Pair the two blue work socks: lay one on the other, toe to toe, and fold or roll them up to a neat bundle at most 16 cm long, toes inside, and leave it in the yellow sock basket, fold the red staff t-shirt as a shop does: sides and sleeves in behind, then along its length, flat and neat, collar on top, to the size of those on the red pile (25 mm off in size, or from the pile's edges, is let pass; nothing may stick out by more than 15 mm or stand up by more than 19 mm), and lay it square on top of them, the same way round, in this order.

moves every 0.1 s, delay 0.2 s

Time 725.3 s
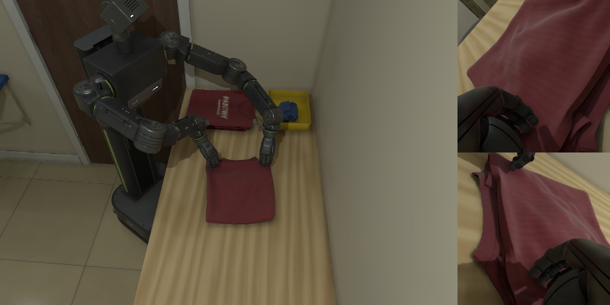C549 R485806499495600504576506435052t512507604i518571606m503572606r490571602l477573591e436721457 L543806504502600506525493597051t512493604i517429605m503429605r490428602l477427592e508746582

R502497496498499497500 L497497496
hold
hold
hold
R498501501499501499500t500497500i500503500m500503500r500503500l501501500 L499500501498500500500t500502500i500498500m500498500r500498500l500498500
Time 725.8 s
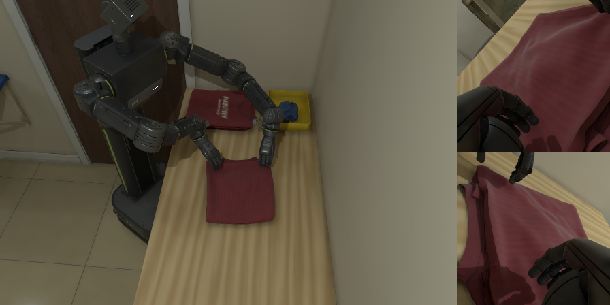C549 R487805497500600500577500436052t512507604i518571606m503572606r490571602l477573591e436721457 L542805501500600500525500597051t512493604i517429605m503429605r490428602l477427592e508747582

R497502502498501498500t500493500i500507500m500507500r500508500l501505499 L499502502496500501500t500508500i500492500m500492500r500492500l500495499
R497503503497501497500r500507500 L500503503495500501500
R496504504497501496500 L500503504494499501500l500495498
R496505503497501497500l499503499 L500504503495499501500
R497506502498501497500e505504508 L499506503496500501500
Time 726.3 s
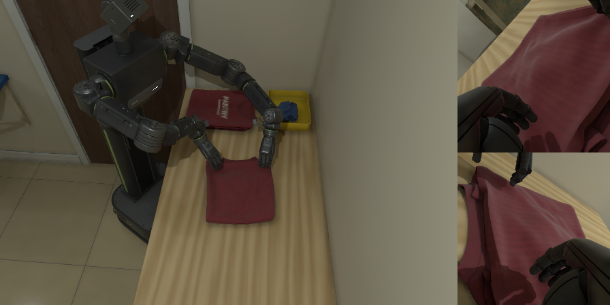C549 R486805498502600498576497435064t512501604i518578606m503578606r489578602l477578591e437722458 L542805502499600496525504597065t512499604i517422605m503422605r490421602l477422591e507749584

R497508502e504506507 L499508501
R498511501 L499511501
R498514500 L498513500
R499515499 L498514500
R499513500 L498513500
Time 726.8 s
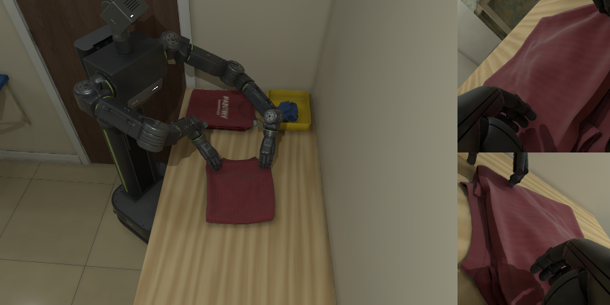C549 R486809499506600496575493434066t512500604i518578606m503579606r489579602l476580590e438725460 L543809503498600492524509597067t512500604i517421605m503421605r490420602l477421590e506751584

R499510500 L499510500
R500506499 L498506499
R502504497 L498502497
Rm501500500
R501502497500500501500i500501499m501501500 Li501500501
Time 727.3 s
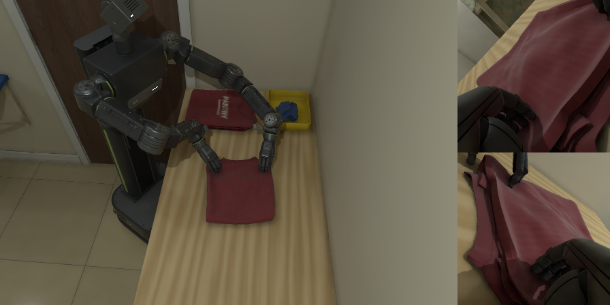C549 R486813499506600495575492434065t512500604i518578606m503578605r489579602l476580590e438728461 L542813502498600491524509597067t512500604i517421605m503421605r490420602l477421590e505753582

R500502498 L499501499m500500501
hold
Ri500502500
Rm501503500
Rm501503501
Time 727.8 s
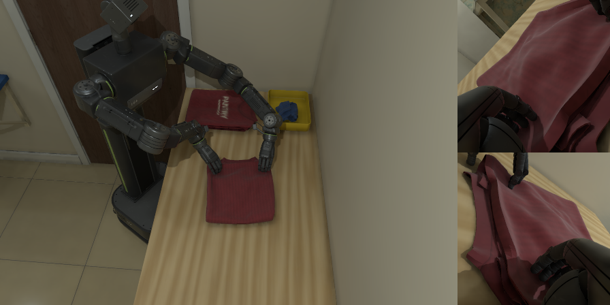C549 R487813498506600495575492434066t512500604i518579605m504578605r489579602l476580590e438728461 L542813502498600491524509597066t512501604i518422606m503422605r490420602l477421590e505753581

R500502499t500505500i500494500m500495501r500495500l500497501 L499501499t500494500i500502499m500504500r500505500l500504502
R502502497500500500500t500510500r500490500l500491502 L498501497500500500500t500493500i500507499m500510500r500510500l500505502
R503502496t500506500i500494500r500495500l500490502 L498501496i500510500m500510500r500511500
R503502496500500499500t500505500i500493500m500495500r500495500 L497502495499500500500t500494500i500506500m500505500r500505500l500505501
R503502496t500504500i500494500m500495500r500497500 Lt500494500i500505500m500505500r500503500l500504500
Rt500502500i500497500m500500501r500495500l500498500 L498502498t501491500i500504500m500502500r500504500l500506500
Rt501513499i500492500m500497500r500495500l500497500 Lt501481498i500510499m500505499r500505500l500505499
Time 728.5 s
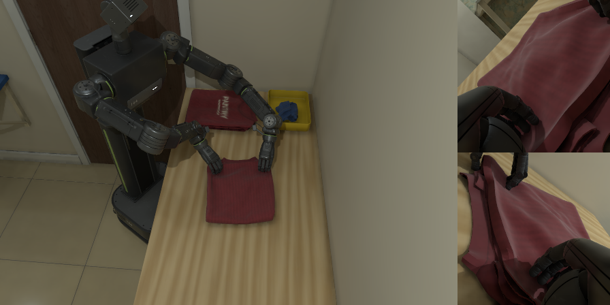C549 R488813497507600494575491434049t512509604i518571605m503570604r490570602l476570592e438728461 L542813500498599489524511596050t512492604i518430605m503430605r490430602l477429592e504754580

Rt502523496i499487499m500495500r500496500l500496500 Lt502473494i500516498m500508499r500505500l500505500
Rt502527493i499485498m500493499r500496500 L499501500501500500500t501479495m500509499r500505500l500505500
Rt501515496m500493500r500494500l500495500 Lt500492498i500510499m500507500r500507500l500506500
Rt500502500i500492499m500494500r500493500l500493500 Lt499503502i500506500r500507500l500507500
Rt499494503i500495500m500496501r500494500l500493500 Lt499506502m500504500r500507500l500506500
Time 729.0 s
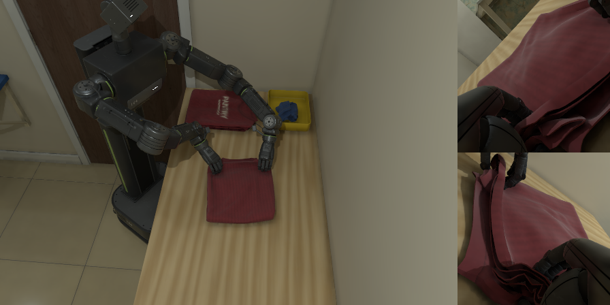C549 R489813496507600494575490434015t514533600i517560604m503563604r490562602l476564592e438728461 L542813499498599489524511596017t514468601i518440604m503438604r490439602l477438592e504754580

R499502500t500502500i500492499m500494500r500495500l501495500 L499502500500500500500t500497500i500508499m500505500r500506500l500505500
R501503498500500500500t501514495i500487498m500492499r500496500l501497500e502500503 L499503498t501485495i499513497m500508499
R503503497t502516494i500487497m500492499r500497500l500497500 L498503497499500500500t501482493i499514496m500507498l500502500
R503503496499500500500t502514495i500488497m500493499r500497500l500497500 L498503496498500501500t501484493i499513496m500507498r500504500l500503500
R503503497t501509496r500496500l500496500 L498503497t500491497i500510498m500505499r500504500l500503500
